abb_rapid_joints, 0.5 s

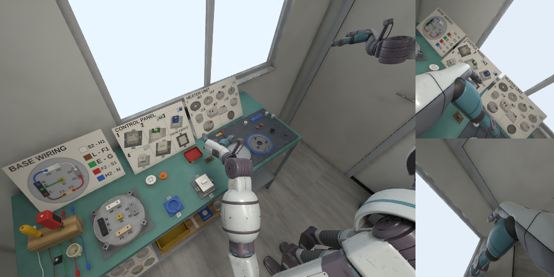R joints 5 128 19 132 -130 75 -3, 627 -391 640, 91 9 -40, 11 -99 3, 86, tips 21 -14 152, 22 129 153, 9 55 93. L joints 22 46 -8 125 28 -58 108, 690 277 305, 60 -69 -40, -71 -69 13, 85, tips 21 14 152, 21 -129 153, 9 -55 93. Torso joints 553. Base. Camera 242 690 1034, 49 -39 -78, -58 -81 3
T_ROB_R: MoveAbsJ [4.6,127.9,19.3,132.2,-129.6,74.8,-3.1], vmax, fine, tool0;
T_ROB_R: g_MoveTo 85.5;
T_ROB_R: Set_thumb [21.4,-13.9,151.8];
T_ROB_R: Set_index [21.5,129.3,152.6];
T_ROB_R: Set_middle [8.7,54.8,92.8];
T_ROB_L: MoveAbsJ [22.3,45.9,-7.8,125.3,27.5,-57.6,108.4], vmax, fine, tool0;
T_ROB_L: g_MoveTo 85.5;
T_ROB_L: Set_thumb [21.4,13.9,151.8];
T_ROB_L: Set_index [21.5,-129.2,152.6];
T_ROB_L: Set_middle [8.8,-54.7,92.8];
Set_torso [553.1];
Set_base [0.0,0.0,0.0];

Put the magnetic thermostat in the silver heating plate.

T_ROB_R: MoveAbsJ [5.7,121.5,17.6,131.4,-117.6,66.3,1.2], vmax, fine, tool0;
T_ROB_R: g_MoveTo 85.8;
T_ROB_R: Set_thumb [21.2,-13.5,151.9];
T_ROB_R: Set_index [21.4,129.4,152.6];
T_ROB_R: Set_middle [8.8,54.8,92.6];
T_ROB_L: MoveAbsJ [22.2,45.9,-7.8,125.3,27.4,-57.6,108.4], vmax, fine, tool0;
T_ROB_L: g_MoveTo 85.7;
T_ROB_L: Set_thumb [21.3,13.5,151.9];
T_ROB_L: Set_index [21.4,-129.4,152.6];
T_ROB_L: Set_middle [8.8,-54.7,92.6];
Set_base [0.0,0.2,0.0];
